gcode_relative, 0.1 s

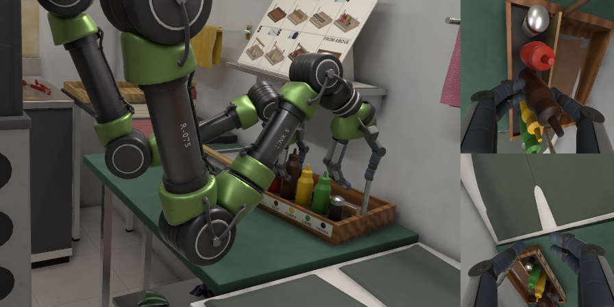R 532 -225 226, 24 -5 -97, -94 24 -24, 39, tips 0 -28 145, 12 27 146, -12 27 146. L 637 89 124, 28 6 -96, 94 16 29, 35, tips 0 26 145, 12 -26 146, -12 -26 146. Base. Camera -210 -881 532, 53 80 -28, 84 -53 10

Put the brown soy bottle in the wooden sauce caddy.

T1 G91 G1 X0.0 Y0.0 Z0.0 A0.0 B0.0 C0.0 S39.0
T2 G91 G1 X0.3 Y0.0 Z-2.4 A0.0 B0.0 C0.0 S20.3
